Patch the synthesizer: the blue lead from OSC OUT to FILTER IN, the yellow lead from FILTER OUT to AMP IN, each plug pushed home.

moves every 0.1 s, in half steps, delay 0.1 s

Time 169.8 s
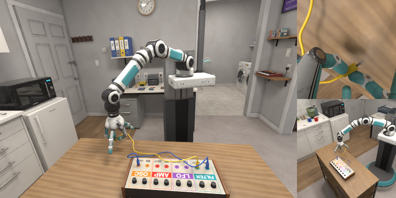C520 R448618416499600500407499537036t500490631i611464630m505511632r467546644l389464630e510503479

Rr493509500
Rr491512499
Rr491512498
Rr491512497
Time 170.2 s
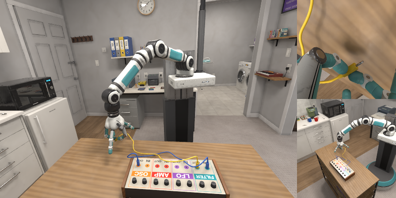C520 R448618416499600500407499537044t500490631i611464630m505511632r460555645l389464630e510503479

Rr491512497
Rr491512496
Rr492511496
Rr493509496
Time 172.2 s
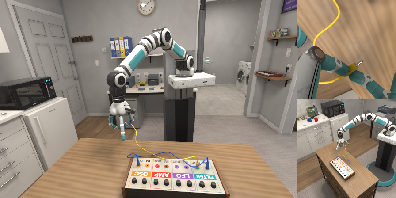C520 R460596409498600497400498501070t500492630i611464630m505512632r436588634l389464630e520486480

R547496473496438503500
R545498476497436504500
R545498476497436504500
R543496478497436504500
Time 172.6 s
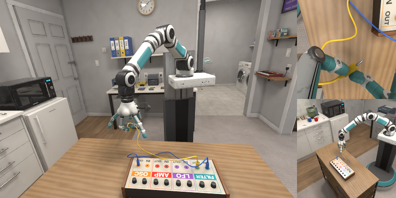C520 R471596403497600494411495454071t500492630i611464630m505512632r436588634l389464630e525483479

R543496478497436506500
R544498480497438506500
R541498478497440506500
R539498479497438506500
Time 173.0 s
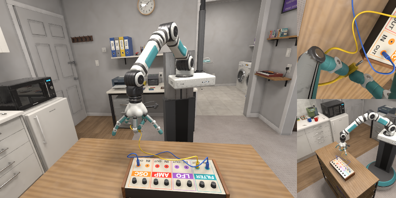C520 R480596397497599490444490418071t500492630i611464630m505512632r436588634l389464630e529481478

R541498478497436508500
R542496480497436508500
R541496478495436509500
R541498478495436511500
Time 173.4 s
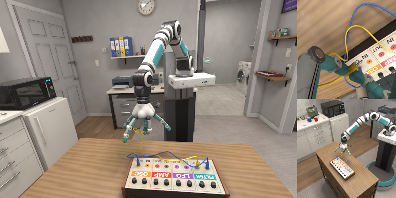C520 R489595392497599487490486401071t500492630i611464630m505512632r436588634l389464630e534479476

R543498478497438510500
R543498478497438510500
R543498476497438510500
R545502476497438510500
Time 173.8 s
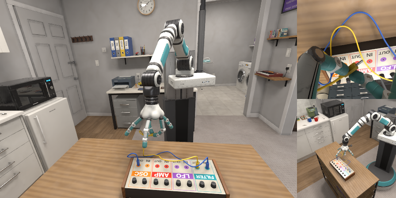C520 R500596386496598482544485411071t500492630i611464630m505512632r436588634l389464630e539478475

R547510475497440510500
R543526478496438513500
R538538481496436515500
R528548486498444512500
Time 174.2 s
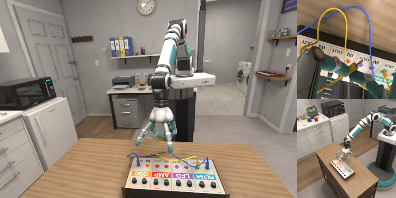C520 R510600380497597478581490443071t500492630i611464630m505512632r436588634l389464630e542480471

R521552491497454510500
R511548494499472506500
R508536497498488502500
R504520499
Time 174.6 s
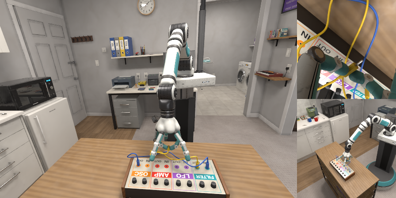C520 R514611378497597476595495469071t500492630i611464630m506512632r436588634l389464630e542486467

hold
hold
hold
hold
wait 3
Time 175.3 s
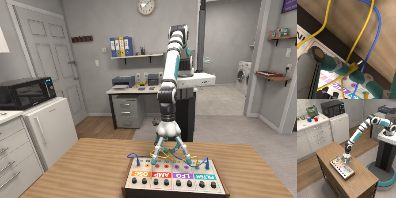C520 R514613378497597476595495469071t500492630i611464630m506512632r436588634l389464630e542487467

hold
hold
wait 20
R488498504500502500500
R476498505
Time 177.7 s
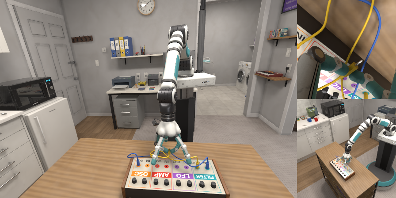C520 R514613378497597476595495469071t500492630i611464630m506511632r436588634l389464630e542487467

R469498506500504500500
R471500506500506500500
R475500505
R478498505500502498500
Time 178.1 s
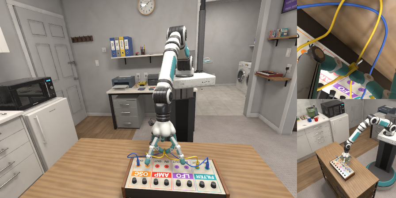C520 R508613378497597476594495466071t500492630i611464630m506511632r436588634l389464630e540488467

R488496504
hold
R500498502
hold
hold
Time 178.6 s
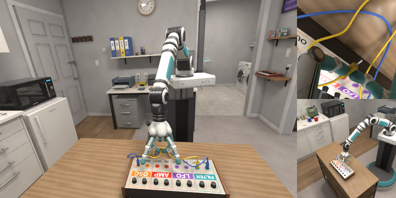C520 R505613379497597476594494465071t500492630i611464630m506511632r436588634l389464630e538489467

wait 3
R502508500500502500500r497504498
R502516500500504498500
R500520500499504496500r497504498
R498520500497502496500r498503497
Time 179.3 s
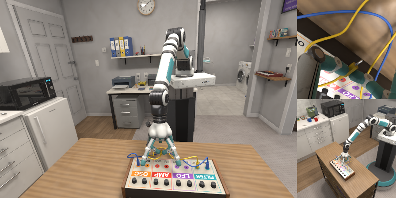C520 R505615378498597476593493464073t500492630i611464630m506511632r433592632l389464630e538490467

R500520502
R501520504
R500518502
R500522500
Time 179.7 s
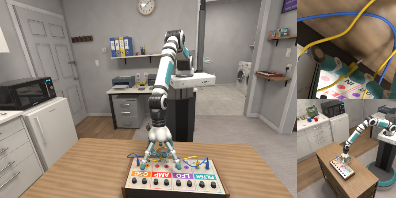C520 R505620378499597475593491463075t500492629i611464630m506512632r432594630l389464630e536493465

R502522500
R502522500
R500512498
R500504498
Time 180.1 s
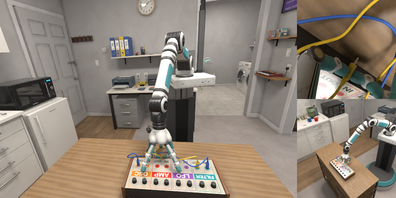C520 R505623378499597475593491463076t500492628i611464630m505513632r432594630l389464630e536495464

hold
R500500500
R500494502
R501488506
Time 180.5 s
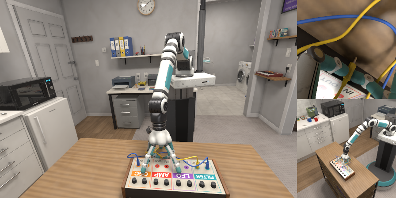C520 R505623378499597475593491463076t500492629i611464630m505513632r432594630l389464630e536496464

R501474506
R502458502
R503442496496498501500
R506438485490492501500
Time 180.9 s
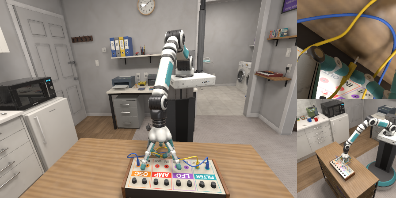C520 R505618379499597475593491463076t500492629i611464630m506513633r432594630l389464630e537492466

R509450464482484500500
R515466446476478501500
R514478442476476501500
R513484448478480501500
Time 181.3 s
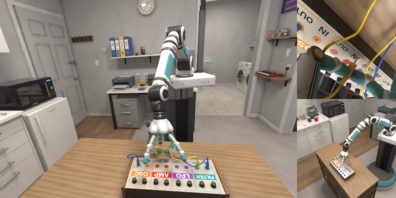C520 R507608370502593463596488475076t500492629i611464630m506513633r432594630l389464630e538487468

R511486458482486500500
R510488468488490502500
R506492483492494501500
hold
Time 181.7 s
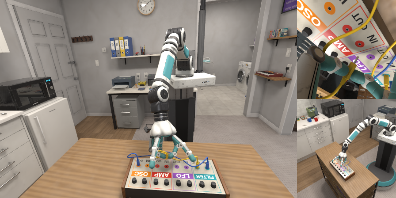C520 R510605360506587452598487489076t500492629i611464630m506513633r432594630l389464630e538490467

hold
hold
R500498502
R500500502
R501510504496500499500
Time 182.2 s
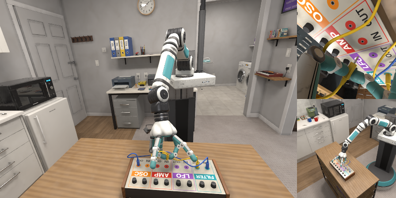C520 R510605359507587451599487490076t500492629i611464630m506513633r432594630l389464630e538490466

R499520506494500499500
R497524506494500499500
R499524504494500499500
R499520504496500501500
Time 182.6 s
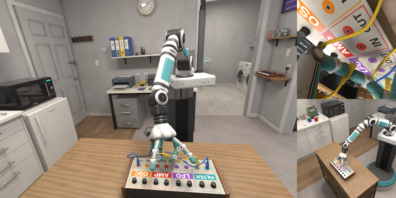C520 R510608360507585448598485490076t500492629i611464630m506513633r432594630l389464630e537492466

R501512504
R501504504
hold
R500498502
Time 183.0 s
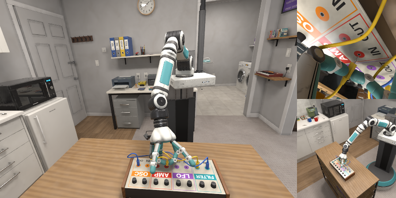C520 R510612360507584446598485491076t500492629i611464630m506513633r432594630l389464630e536493465

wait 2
R502500502
R502502502
hold
R500500502
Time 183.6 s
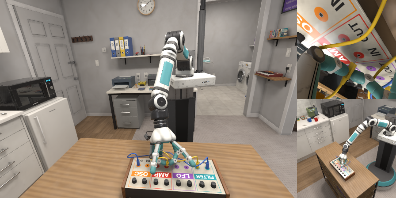C520 R510613360507584446598485491076t500492629i611464630m506513633r432594630l389464630e536494465

R500502502
R501502504
R501502504
R501502504
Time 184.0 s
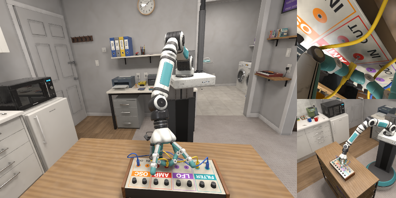C520 R510613360507584446598485491076t500492629i611464630m506512633r432594630l389464630e536494465

hold
hold
R501498506
R499498508
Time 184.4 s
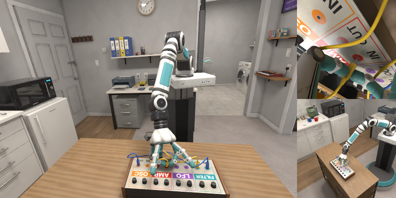C520 R510614360507584446598485491076t500492629i611464630m506513633r432594630l389464630e536494465

R499498510
R500498512
R500498512
R500498512
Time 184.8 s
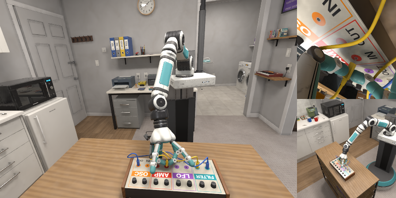C520 R509613361507584446598486491076t500492629i611464630m505513633r432594630l389464630e536493466

R500500512
R500500512
hold
R501500506
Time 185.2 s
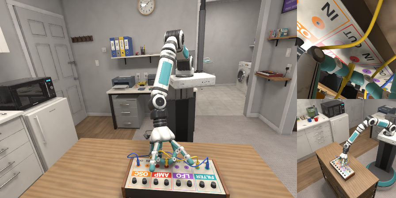C520 R509613363507584446598485491076t500492629i611464630m504514633r432594630l389464630e536492466

hold
hold
R501500506
hold
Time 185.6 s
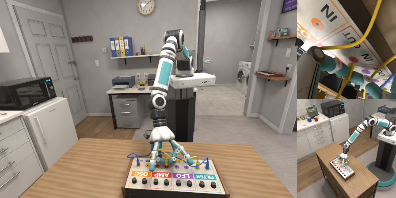C520 R509613363507584446598485490076t500492628i611464630m503514633r432594630l389464630e536492466

R501502506
R501506506
R501510506
R501510504
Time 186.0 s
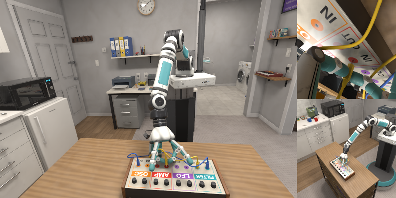C520 R509614364507584446598485491076t500493628i611464630m502515633r432594630l389464630e536492466

R500508502
hold
R503502504
hold
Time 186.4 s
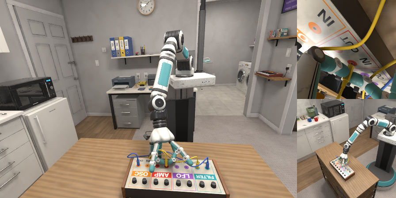C520 R509615364507584446598485490076t500493628i611464630m502515632r432594630l389464630e535493466

hold
R502500502t500495502i501499499m506495500r514481515l499499499
R502496502t500471510r518474516
R504496501510496503500r519474514
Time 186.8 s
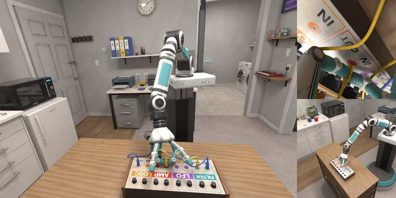C520 R509615364507584446598485490071t500490629i612464629m503514633r438586637l388463629e535493466

R502494500519494506500i501500500r513482506
R502492500521494505500r509488502
R502494500523494505500r507490500
R504494499523494505500t500499501r507491500
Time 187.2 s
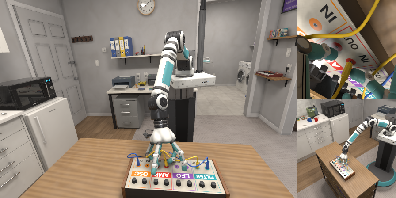C520 R510614364507590456599489493068t500464638i613463628m508511633r454563647l388463629e537494465

R504494499523494507500t500498502r507491500
R504494501523494507500r507491500
R504496501521494505500r507491500
R502496502512496502500r507491500
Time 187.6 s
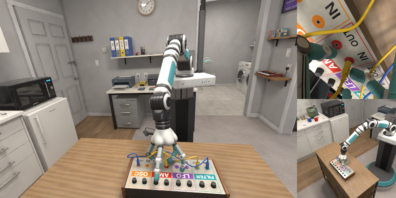C520 R510614364504596473600495496060t500462639i613463629m508510633r462552647l388463629e539499462

R502496502504498501500r507491500
R500496502r507490500
R500498502500500500500r507490498
Rr507490494
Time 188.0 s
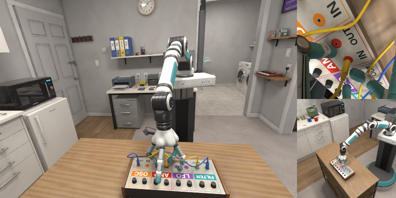C520 R510614364503598479600497497051t500462640i613463629m508510633r470541647l388463629e539501461

Rr507491490
Rr506491489
Rr506492492
Rr506492495
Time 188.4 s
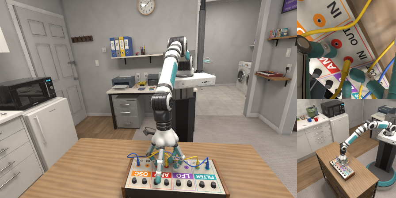C520 R510614364503598479600496497040t500462640i613463629m508510633r480528636l388463629e539502460

Rr506491498
Rr503495499
Rr503496500
Rt500508496m497497498r502497498l500500501
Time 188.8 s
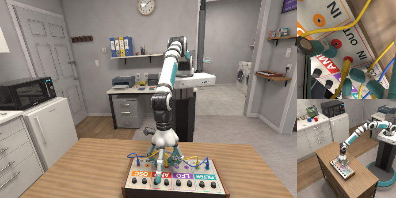C520 R510614364503598479600496497034t500462640i613463629m508510633r486520633l388463629e539502460

Rt500520485i497501503m493491492r506491493l502501502
Rt500507493i499500500m505507500r501498500l500501500
Rt500503498l499500500
Rt500501503i501500499
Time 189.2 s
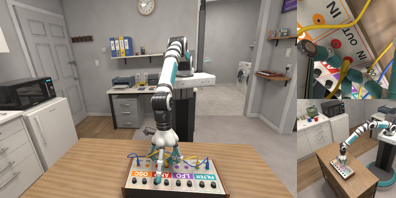C520 R510614364503598479600496497020t500475630i611464631m507510630r489514630l389464630e539502460

Rt500504502i503499497
Rt500504500m500500501
Rt500508495i501500499m494492496r505493496l503501503
Rt500502500i504499496m500501500r500501500l500500501
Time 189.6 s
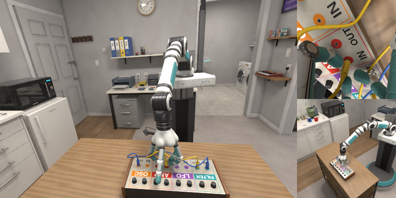C520 R510614364503598479600496497025t500478633i610464632m512516632r488516632l387463629e539502460

Ri504499496m501502501
Ri504499496m503504502
Ri502499498
Rl499500499
